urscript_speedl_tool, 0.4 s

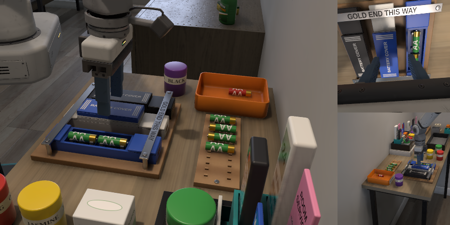R -95 296 511, -5 100 1, -19 0 -98, 56. Camera 376, 1 53 85, 100 -2 0

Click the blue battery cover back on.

speedl(in_tool([-0.012, -0.031, 0.004, 0.00, 0.10, 0.00]), a=5)
rq_move(125)
